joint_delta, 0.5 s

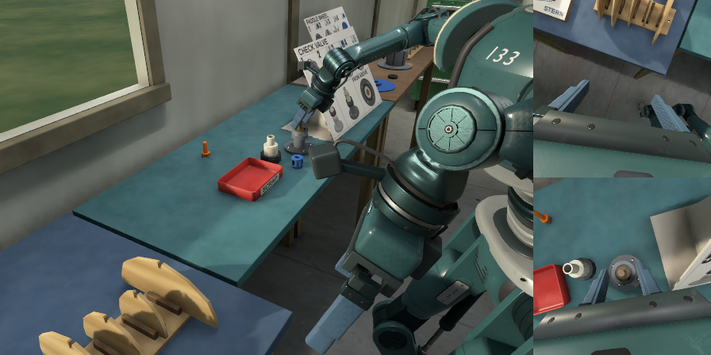R joints 30 87 -46 124 -130 68 74, 415 -427 90, 44 -24 -87, -47 -88 1, 47. L joints 27 118 -24 141 -87 57 28, 334 353 221, 41 2 -91, -24 -96 -13, 110. Torso joints 428. Base. Camera 363 655 538, 12 -85 -51, -99 -14 -1

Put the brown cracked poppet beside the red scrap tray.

R500500500500500500500453 B500500500
